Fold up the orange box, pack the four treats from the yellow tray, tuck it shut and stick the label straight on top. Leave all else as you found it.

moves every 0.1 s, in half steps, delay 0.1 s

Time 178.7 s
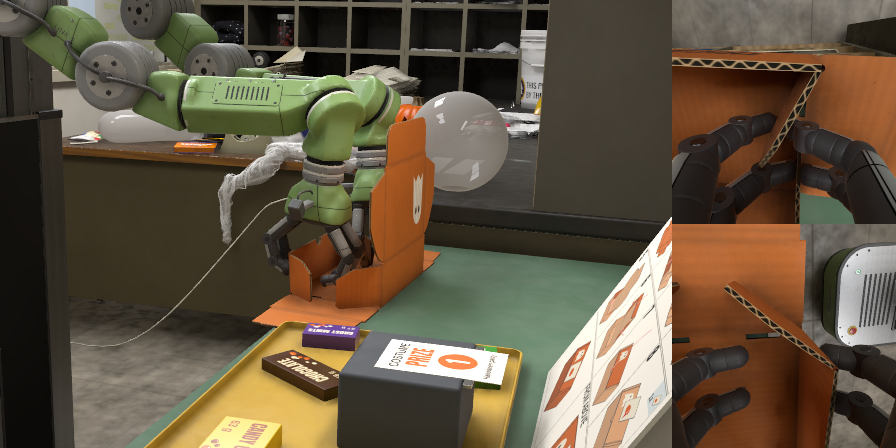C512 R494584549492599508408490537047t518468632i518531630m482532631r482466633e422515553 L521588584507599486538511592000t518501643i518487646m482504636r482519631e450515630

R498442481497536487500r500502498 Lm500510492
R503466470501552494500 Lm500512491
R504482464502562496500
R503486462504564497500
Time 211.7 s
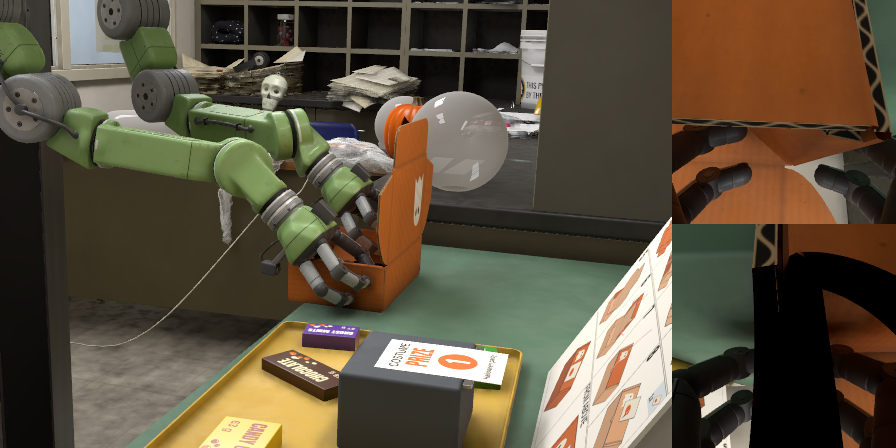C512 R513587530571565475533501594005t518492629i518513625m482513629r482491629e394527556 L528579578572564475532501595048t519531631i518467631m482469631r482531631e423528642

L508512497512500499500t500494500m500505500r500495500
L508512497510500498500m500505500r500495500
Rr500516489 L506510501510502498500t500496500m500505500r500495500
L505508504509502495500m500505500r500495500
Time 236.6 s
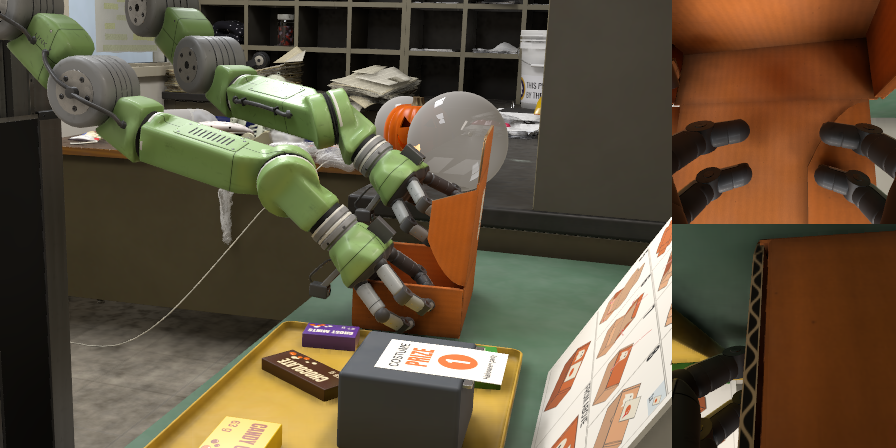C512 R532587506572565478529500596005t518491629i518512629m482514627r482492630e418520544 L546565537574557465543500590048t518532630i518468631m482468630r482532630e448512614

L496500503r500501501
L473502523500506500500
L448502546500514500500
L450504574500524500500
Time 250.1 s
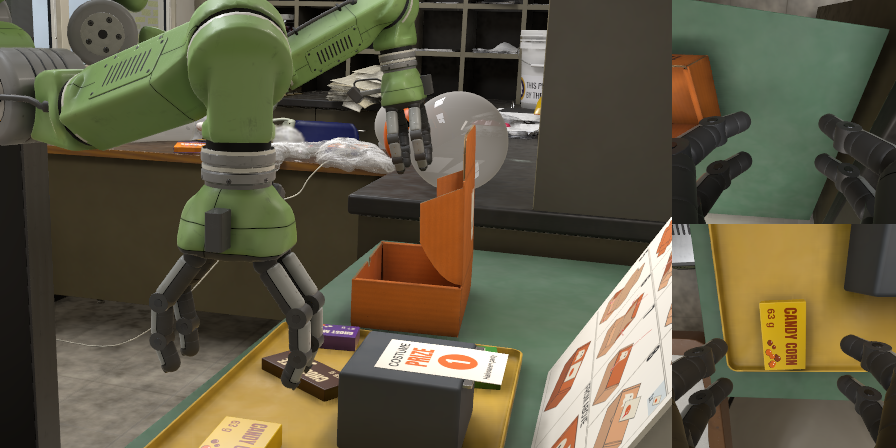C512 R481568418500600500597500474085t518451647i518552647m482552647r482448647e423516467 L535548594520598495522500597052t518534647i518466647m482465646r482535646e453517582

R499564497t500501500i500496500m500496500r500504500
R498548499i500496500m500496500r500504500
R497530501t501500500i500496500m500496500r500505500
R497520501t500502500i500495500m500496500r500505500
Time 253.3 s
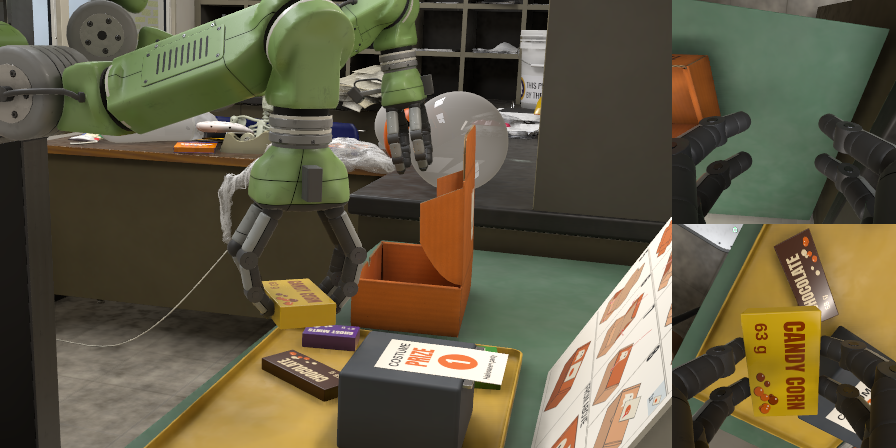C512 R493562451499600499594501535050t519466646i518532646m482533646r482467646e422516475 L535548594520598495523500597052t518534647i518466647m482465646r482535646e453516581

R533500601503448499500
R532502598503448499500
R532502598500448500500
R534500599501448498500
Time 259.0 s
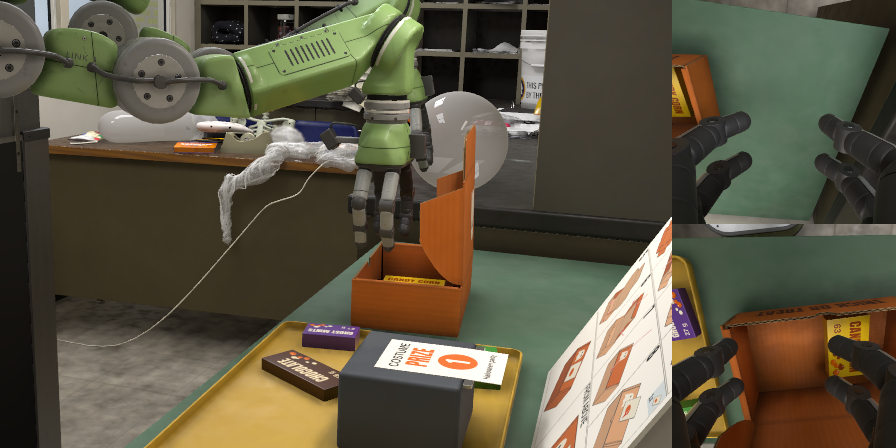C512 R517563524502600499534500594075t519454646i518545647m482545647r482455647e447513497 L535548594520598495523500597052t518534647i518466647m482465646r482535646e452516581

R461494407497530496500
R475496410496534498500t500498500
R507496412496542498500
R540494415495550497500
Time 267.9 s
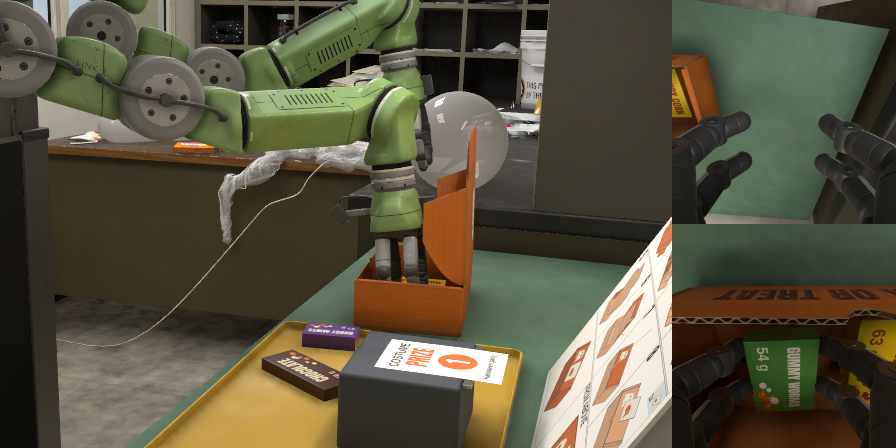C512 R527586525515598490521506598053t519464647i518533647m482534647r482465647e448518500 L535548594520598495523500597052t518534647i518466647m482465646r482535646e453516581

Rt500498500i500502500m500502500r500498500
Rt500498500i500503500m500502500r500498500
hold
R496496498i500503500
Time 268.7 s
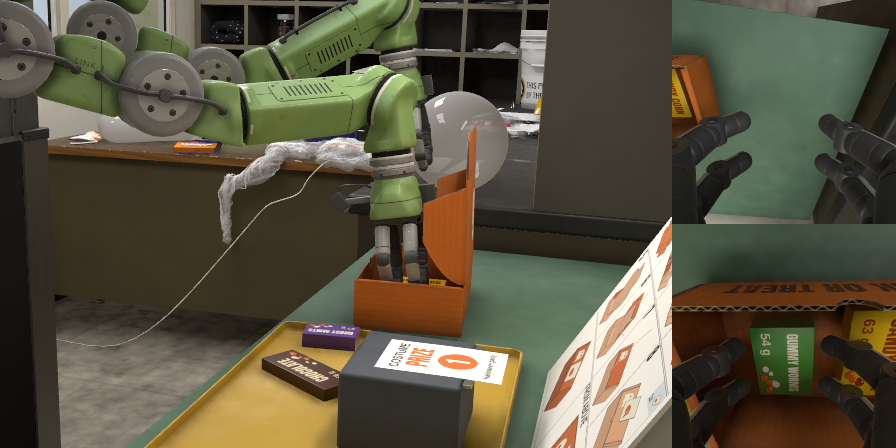C512 R527580526515598490522507597060t519462647i518537647m482537647r482462647e447517500 L535548594520598495523500597052t518534647i518466647m482465646r482535646e453516581

R475418537510500498500
R464428532510500498500
R474458516
hold
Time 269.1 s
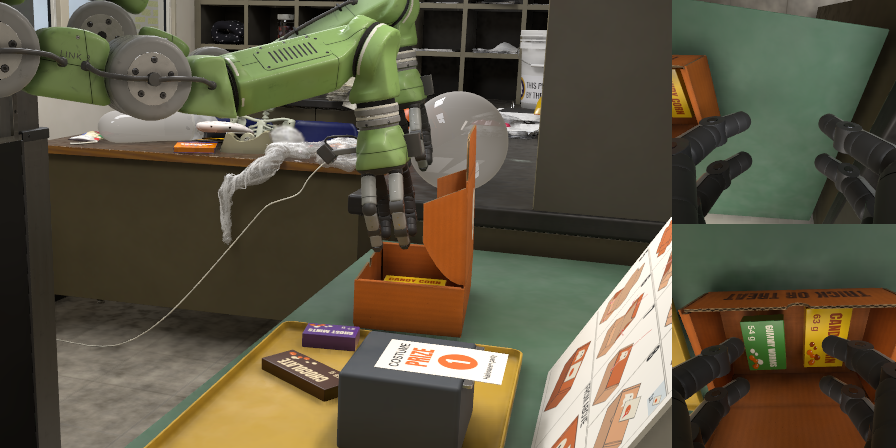C512 R522564533518598496522500598060t519462647i518538647m482538647r482462647e443512500 L535548594520598495523500597052t518534647i518466647m482465646r482535646e453516581

R498500499501500503500
hold
hold
R477496455502508501500t500497500i500503500m500504500r500496500
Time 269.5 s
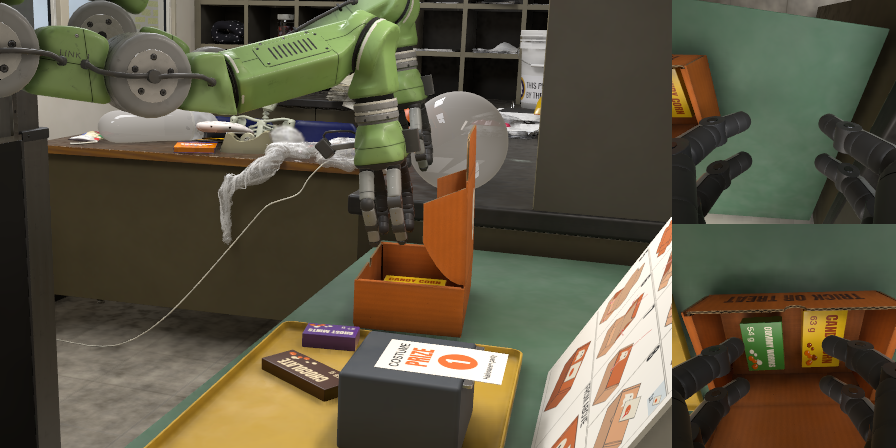C512 R522564534517599496522500598060t519462647i518538647m482538647r482462647e443512500 L535548594520598495523500597052t518534647i518466647m482465646r482535646e453516581

R458492413501516503500t500491500i500509500m500509500r500491500
R448492397502518505500t500490500i500510500m500510500r500490500
R451492396502518505500
R455494396501522507500r500496500
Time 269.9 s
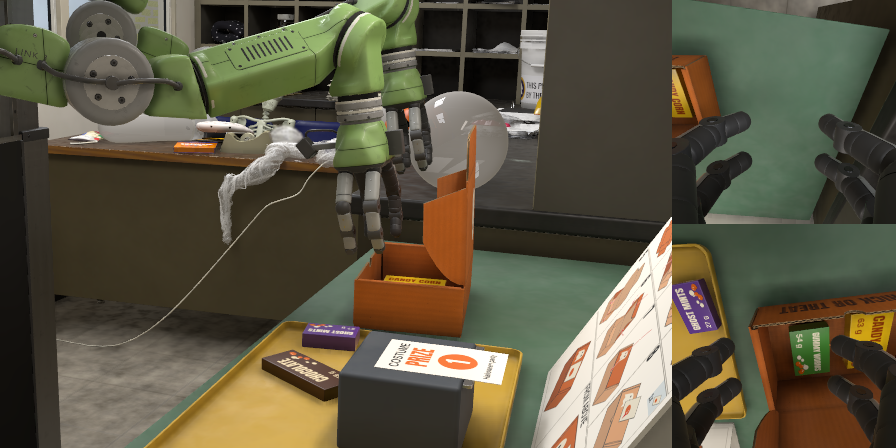C512 R514563516514599496532499595077t519453647i518546647m482546647r482454647e435513493 L535548594520598495523500597052t518534647i518466647m482465646r482535646e453516581

R459494397501526507500e465512467 Le502498501
R462494397503530508500e472520471 Le500496500
R463496395502532510500e477514473 Le500496500
R463502393504534511500e480502477
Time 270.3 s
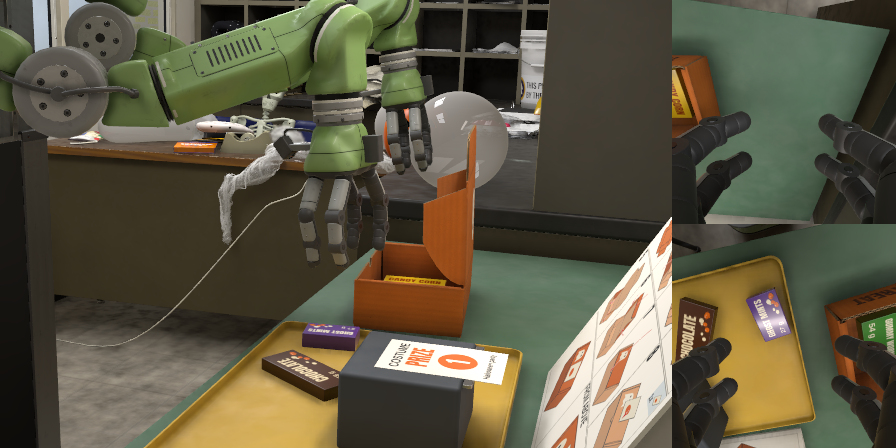C512 R505561494509600496551499586081t519451647i518548647m482548647r482452647e426516485 L535548594520598495522500597052t518534647i518466647m482465646r482535646e453516581

R463510393505536509500e482498478
R463512393505538509500e486508480 Le500498500
R466512401505536509500
R478510440502522505500
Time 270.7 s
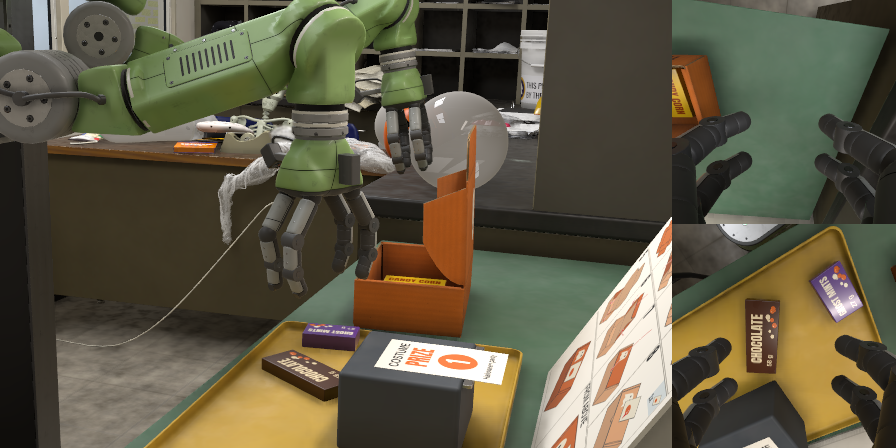C512 R497563471502600500572499569081t519451647i518548647m482548647r482452647e421517480 L535548594520598495523500597052t518534647i518466647m482465646r482535646e452515581

R492502480
R496498498
hold
R497504501t500504500i500497500m500498500r500503500
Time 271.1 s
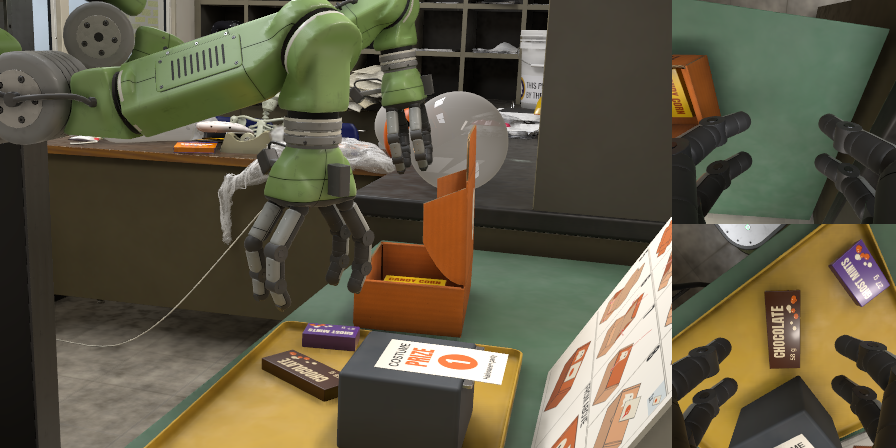C512 R495564466500600500576500565081t519451647i518548647m482548647r482452647e421517478 L535548594520598495523500597052t518534647i518466647m482465646r482535646e452515581

R498530499t500506500i500495500m500495500r500505500
R500556500
R498568499500498500500t500503500i500495500m500495500r500505500
R498566499t500504500i500495500m500495500r500505500
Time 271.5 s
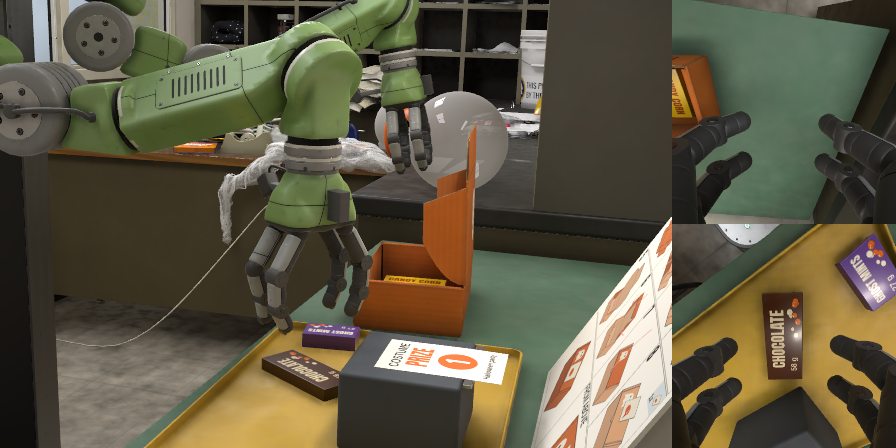C512 R495573466499600500576500565071t519457647i518544647m482544647r482456647e420520478 L535548594520598495523500597052t518534647i518466647m482465646r482535646e452515581

R498548499t500504500i500495500m500495500r500505500
R497530501t500504500i500495500m500495500r500505500
R497520501t500505500i500495500m500495500r500505500
R497516501t500505500i500495500m500495500r500505500
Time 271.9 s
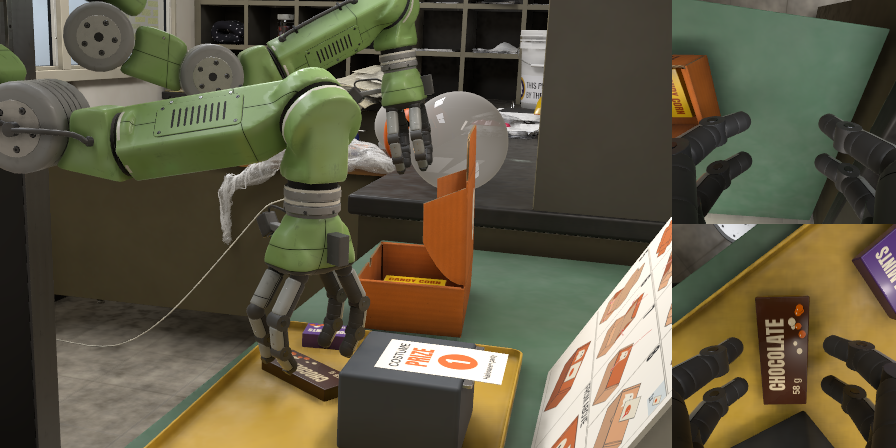C512 R495583466499600500576501565061t519461647i518538647m482538647r482462647e420525479 L535548594520598495523500597052t518534647i518466647m482465646r482535646e452515581

R498514499t500505500i500495500m500495500r500505500
R498514499t500505500i500495500m500495500r500505500
R498514499t500505500i500495500m500495500r500505500
R498510499t500505500i500495500m500495500r500505500
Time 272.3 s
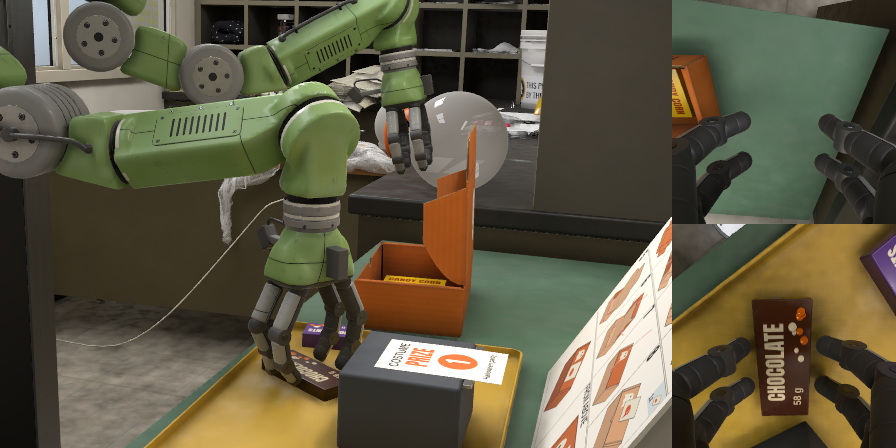C512 R495586466500600500576500565049t519468647i518532647m482533647r482467647e419526479 L535548594520598495522500597052t518534647i518466647m482465646r482535646e452515581

R498504499t500505500i500495500m500495500r500505500
Rt500506500i500495500m500495500r500505500
Rt500502499i500497499m500497499r500503499
R499498502t500506498i500490498m500490498r500509498
R499480502t500511496i500484495m500484495r500515495
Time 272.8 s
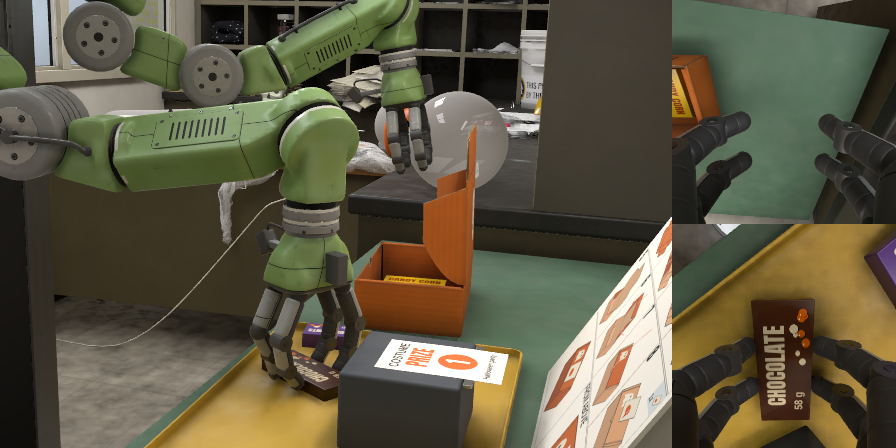C512 R495587465500600500576500565042t519471647i518529647m482529647r482471647e419527479 L535548594520598495523500597052t518534647i518466647m482465646r482535646e452515581

R498458499t500513497i500482495m500482495r500517495
R498440499t500512497
R498428499
R498416499
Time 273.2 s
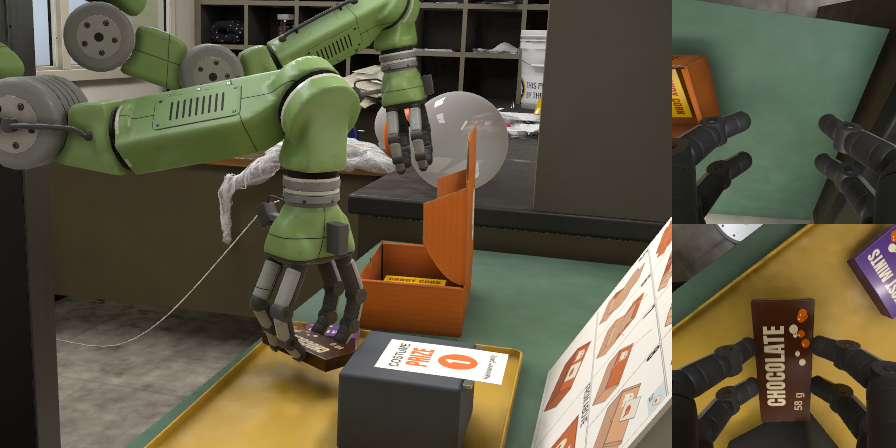C512 R495577466500600500576500565040t519472646i518528646m482528646r482472646e419524479 L535548594520598495522500597052t518534647i518466647m482465646r482535646e452515581

R498414499
R498444499
hold
hold
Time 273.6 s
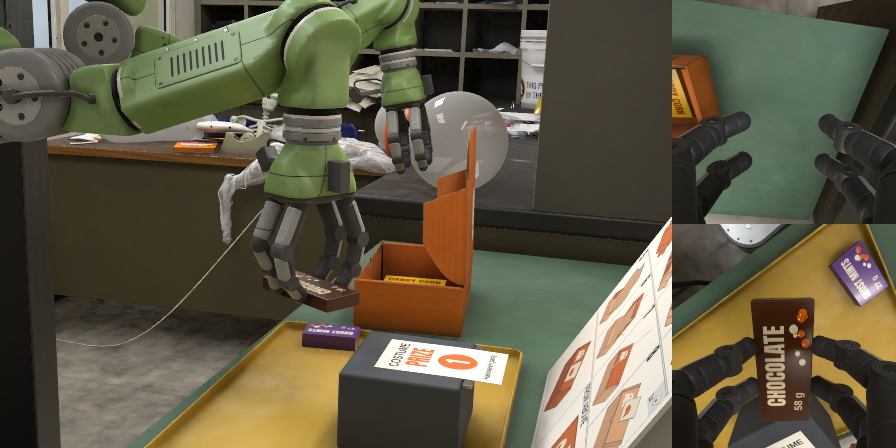C512 R495563466500600500576500565040t519472646i518528646m482528646r482472646e421517478 L535548594520598495522500597052t518534647i518466647m482465646r482535646e452515581

hold
R512496544500478500500
R525494586500454500500e522506513 Le500498500
R529496599500446500500e530508517
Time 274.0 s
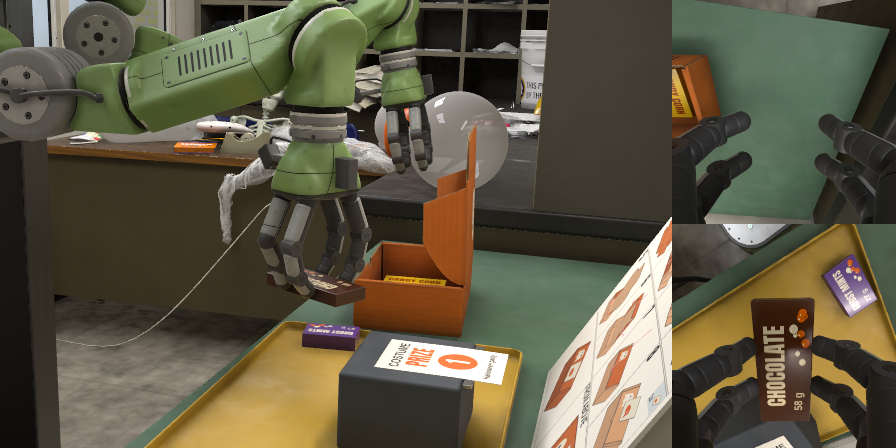C512 R497563472500600500568500574040t519472646i518528646m482528646r482472646e422516479 L535548594520598495522500597052t518534647i518466647m482465646r482535646e452515581

R531498600502446501500
R531500600503450499500
R529502599501456498500
R528502598501470498500
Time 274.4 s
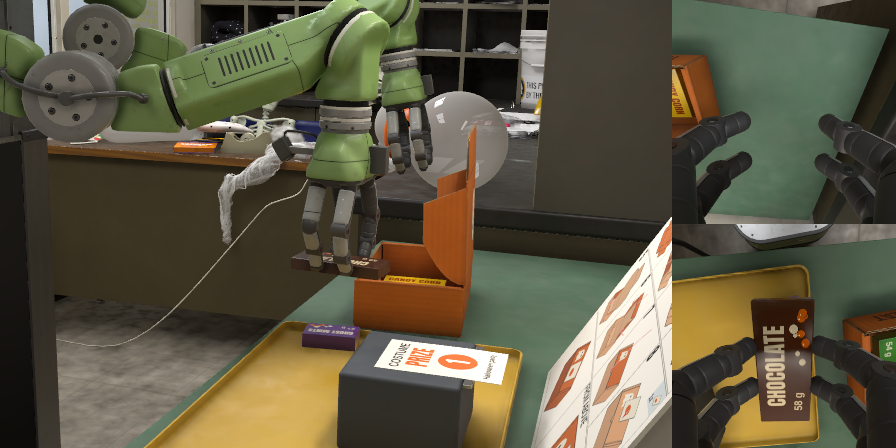C512 R505563494499600500534501594040t519472646i518528646m482528646r482472646e429517483 L535548594520598495522500597052t518534647i518466647m482465646r482535646e452515581

R528502598503486499500
R528504598503492499500
R530504597501494498500
R545508589503496499500
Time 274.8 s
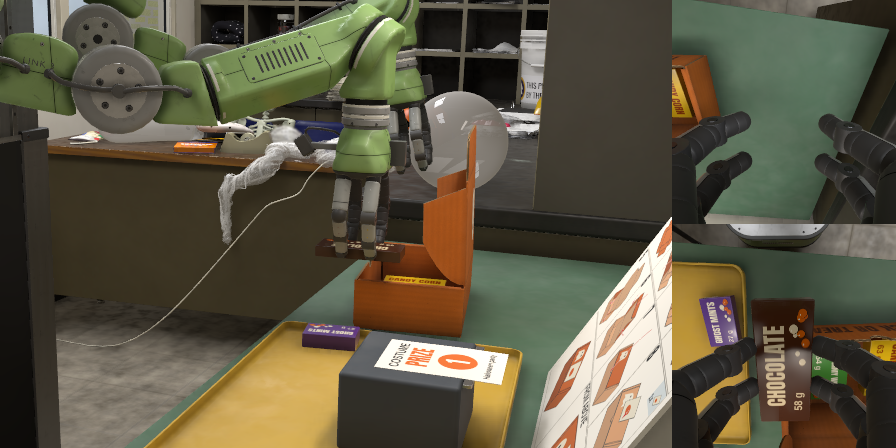C512 R511564516499600499522501598040t519472646i518528646m482528646r482472646e438515491 L535548594520598495522500597052t518534647i518466647m482465646r482535646e452515581

R561514579
R568516576504500497500
R564518569504502495500
R548532552506502496500
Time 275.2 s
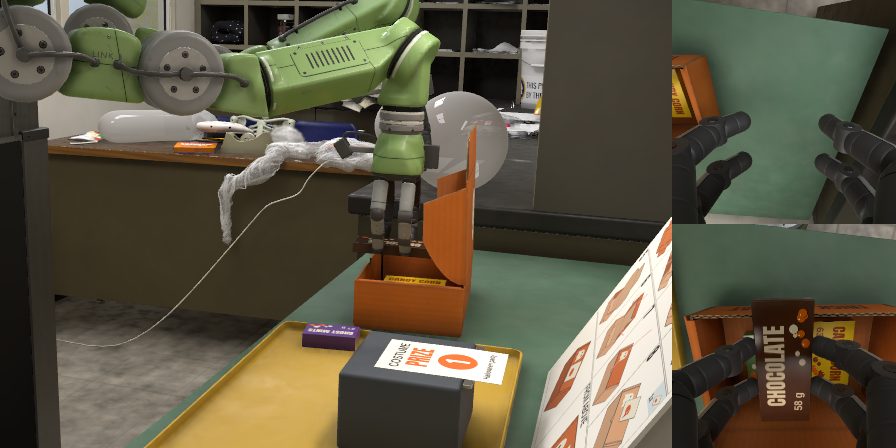C512 R525568534499600500521500598040t519472646i518528646m482528646r482472646e453511501 L535548594520598495522500597052t518534647i518466647m482465646r482535646e452515581

R530548535506500496500
R514550522504500495500
R505542516
R503532508
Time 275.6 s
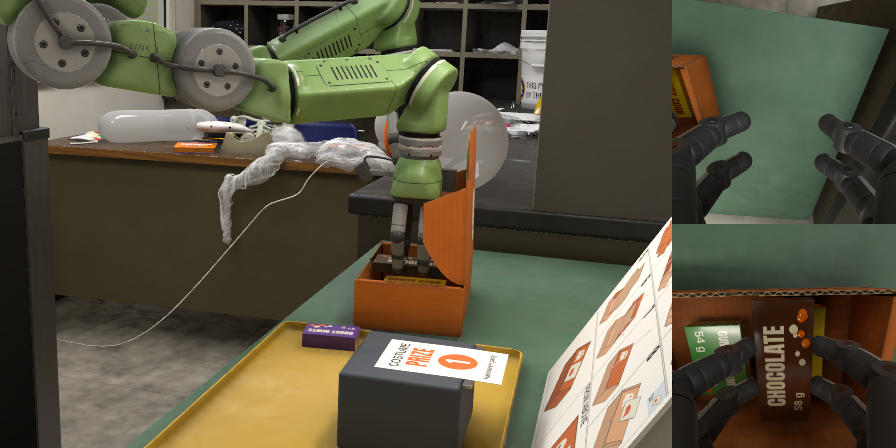C512 R531578542499600502521498598040t519472646i518528646m482528646r482472646e461510507 L535548594520598495522500597052t518534647i518466647m482465646r482535646e452515581

R499522502
R498512499
R499502497
hold
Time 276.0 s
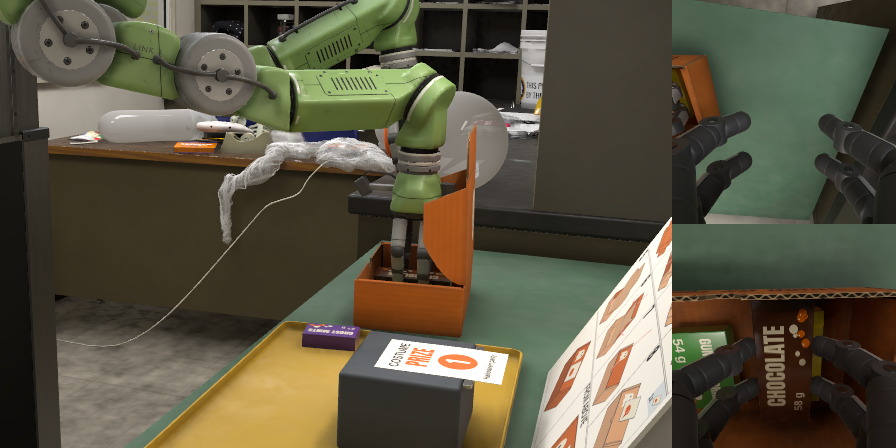C512 R531582543500600503521497598040t519472646i518528646m482528646r482472646e462511508 L535548594520598495522500597052t518534647i518466647m482465646r482535646e452515581

hold
Rt500509498i500487497m500487497r500512497
Rt500503499i500495499m500496499r500504499
Rt500499500i500501500m500501500r500499500
Rt500499500i500501500m500501500r500499500
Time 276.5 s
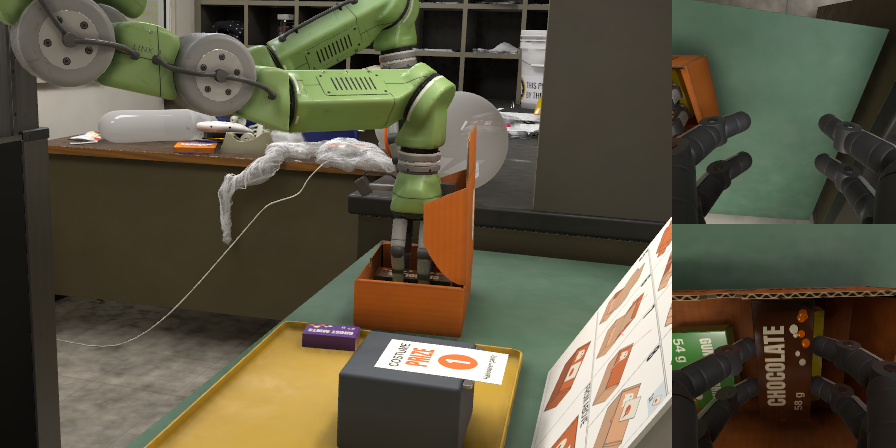C512 R531582543500600503521497598041t519472646i518529647m482529647r482471646e462511508 L535548594520598495522500597052t518534647i518466647m482465646r482535646e452515581

Rt500498500i500502500m500501500r500498500
Rt500498500i500502500m500502500r500498500
Rt500497500i500503500m500503500r500497500
Ri500502500r500498500
R496496498
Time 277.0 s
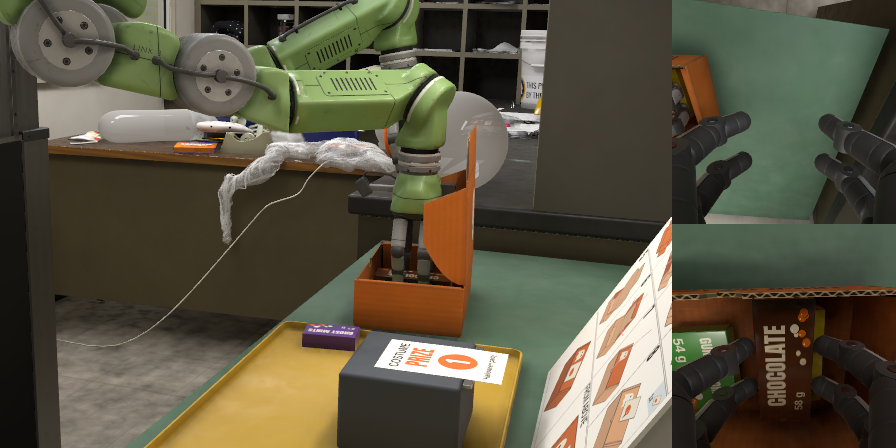C512 R531582543500600503521497598047t519469647i518532647m482531647r482469646e462511508 L535548594520598495523500597052t518534647i518466647m482465646r482535646e452515581

R495482497t500499500
R491464496r500499500
R483446489e485498490
R472434480
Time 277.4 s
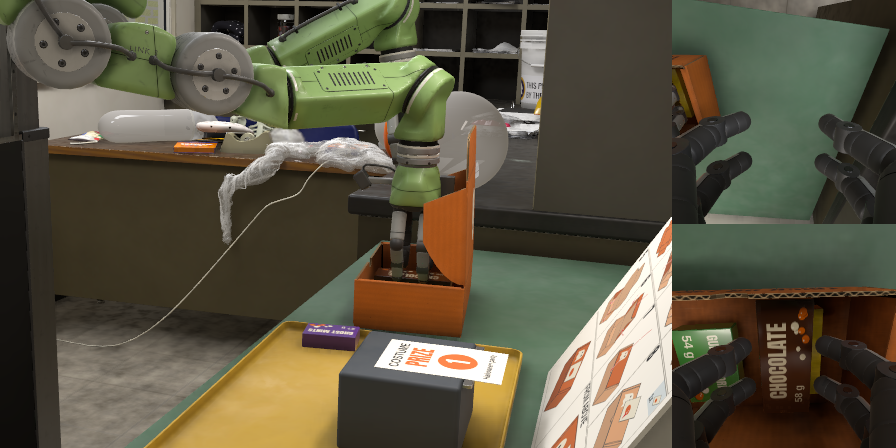C512 R531579543501600503521497598049t519467646i518533647m482533647r482468646e460511507 L535548594520598495523500597052t518534647i518466647m482465646r482535646e452515581

R459436466497500501500
R453448459492500503500
R468470471
R487490489
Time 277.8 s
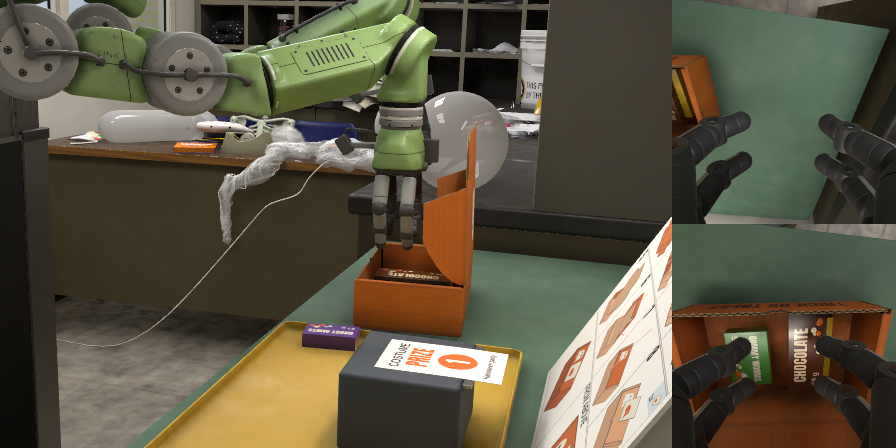C512 R523565536501600501521499598050t519467646i518533647m482533647r482467646e453511503 L535548594520598495523500597052t518534647i518466647m482465646r482535646e452515581

hold
hold
hold
hold
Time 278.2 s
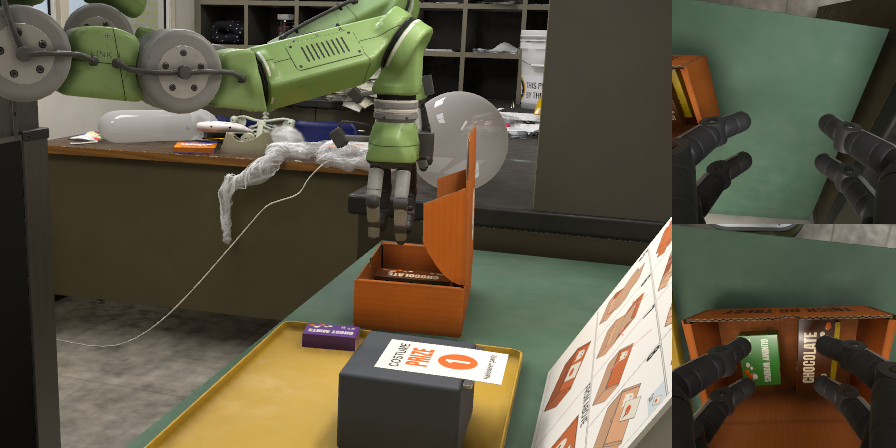C512 R522564535500600500521500598050t519467646i518533647m482533647r482467646e452510503 L535548594520598495523500597052t518534647i518466647m482465646r482535646e452515581

R495498497
R494498499
hold
hold
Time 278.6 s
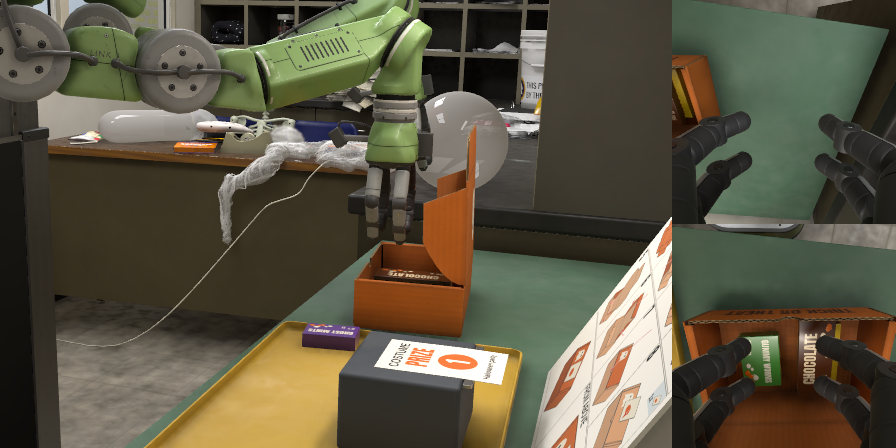C512 R521564535500600500521500598050t519467646i518533647m482533647r482467646e452510502 L535548594520598495523500597052t518534647i518466647m482465646r482535646e452515581

hold
R481496457t500496500i500504500m500504500r500496500
R464494415
R455492402i500503500m500503500
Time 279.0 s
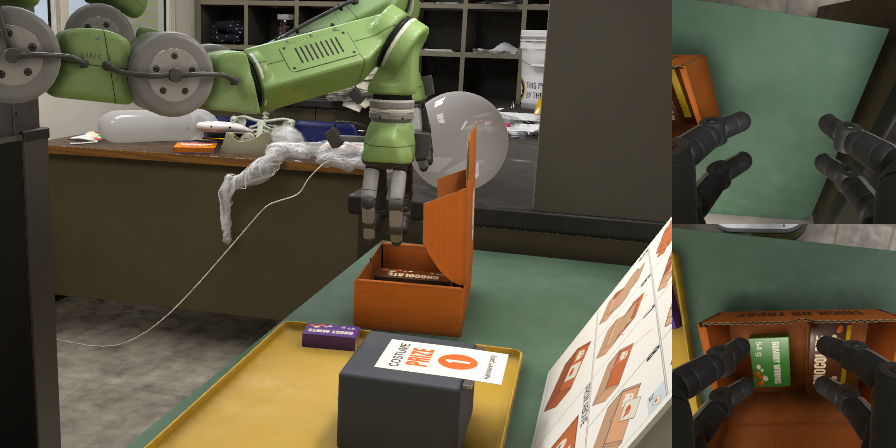C512 R519563529500600500521500598053t519465646i518535647m482535647r482465646e450511500 L535548595520598495523500597052t518534647i518466647m482465646r482535646e452515581

R455492402500498500500
R456494405
R456498405499496502500
R452506407499494502500
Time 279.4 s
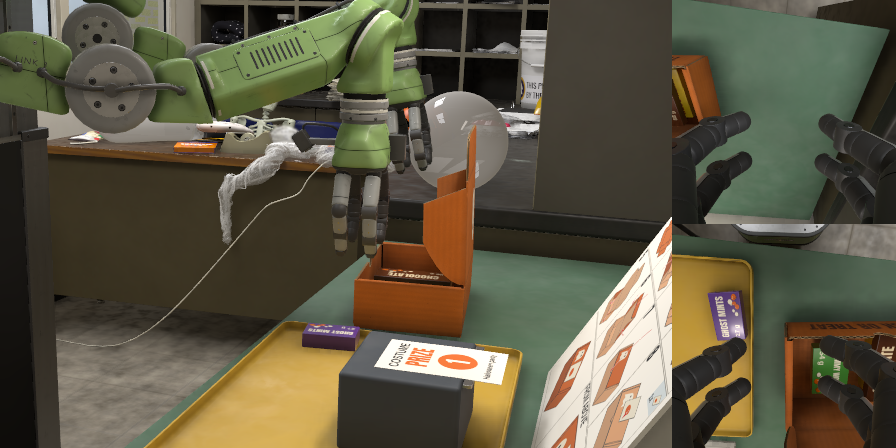C512 R509562508501600501520499598057t519463646i518536647m482536647r482464646e437515490 L535548594520598495523500597052t518534647i518466647m482465646r482535646e452515581

R452510416499494502500
R468508447
R487502480
hold
